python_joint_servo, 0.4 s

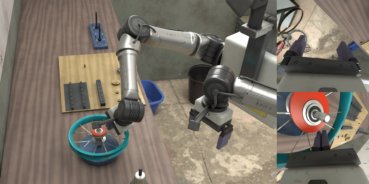R joints 114 23 -129 92 -86 95 58, 561 -239 935, -1 -61 -79, 3 -79 61, 2. L joints 122 32 -98 94 118 -97 62, 500 136 1140, 0 0 -100, 0 -100 0, 94. Torso joints 224. Base. Camera 1157 561 1830, -54 -60 -60, -77 64 5
right.servo_j([1.994, 0.407, -2.246, 1.608, -1.504, 1.659, 1.004])
right.gripper.move(0.002)
left.servo_j([2.135, 0.558, -1.713, 1.644, 2.058, -1.697, 1.083])
left.gripper.move(0.094)
torso.move(0.224)
base.move(0.000, 0.000, 0.000)

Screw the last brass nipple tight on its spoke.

right.servo_j([1.884, 0.697, -1.987, 1.573, -1.230, 1.424, 0.543])
right.gripper.move(0.000)
left.servo_j([2.135, 0.560, -1.714, 1.646, 2.058, -1.698, 1.082])
